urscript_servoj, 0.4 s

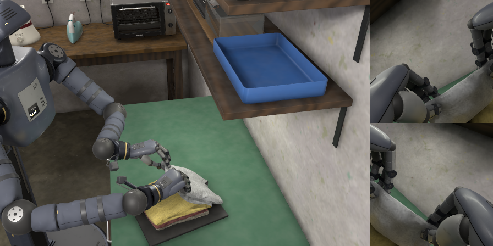R joints 51 37 -52 73 120 -38 -61, 667 -108 967, 26 56 -79, 47 64 61, 2, tips 16 34 125, 17 52 126, 2 51 126, -12 48 122, -28 49 109. L joints 47 2 -72 92 -31 -102 85, 592 -20 967, 59 17 -79, -70 -37 -61, 3, tips 16 -38 125, 24 -56 127, 3 -55 127, -13 -48 121, -28 -49 109. Torso joints 718. Base. Camera 907 -1020 1856, -19 80 -56, 98 22 -2
servoj([0.8965, 0.6377, -0.9092, 1.2696, 2.0926, -0.6554, -1.0568]) # right
rq_move(249) # right
set_thumb([0.016, 0.034, 0.125]) # right
set_index([0.017, 0.052, 0.126]) # right
set_middle([0.002, 0.051, 0.126]) # right
set_ring([-0.012, 0.048, 0.122]) # right
set_little([-0.028, 0.049, 0.109]) # right
servoj([0.8227, 0.0323, -1.2543, 1.6010, -0.5389, -1.7834, 1.4918]) # left
rq_move(248) # left
set_thumb([0.016, -0.038, 0.125]) # left
set_index([0.024, -0.056, 0.127]) # left
set_middle([0.003, -0.055, 0.127]) # left
set_ring([-0.013, -0.048, 0.121]) # left
set_little([-0.028, -0.049, 0.109]) # left
set_torso([0.718])
set_base([0.000, 0.000, 0.0000])

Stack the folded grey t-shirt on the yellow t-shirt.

servoj([0.8671, 0.6804, -0.9249, 1.3054, 2.1204, -0.6418, -1.0765]) # right
rq_move(255) # right
set_thumb([0.018, 0.066, 0.112]) # right
set_index([0.020, 0.036, 0.119]) # right
set_middle([0.004, 0.042, 0.122]) # right
set_ring([-0.012, 0.047, 0.122]) # right
servoj([0.7900, 0.0082, -1.2719, 1.5914, -0.5569, -1.7961, 1.5146]) # left
rq_move(255) # left
set_thumb([0.018, -0.066, 0.113]) # left
set_index([0.020, -0.039, 0.119]) # left
set_middle([0.004, -0.045, 0.122]) # left
set_ring([-0.013, -0.047, 0.121]) # left
set_little([-0.028, -0.050, 0.109]) # left
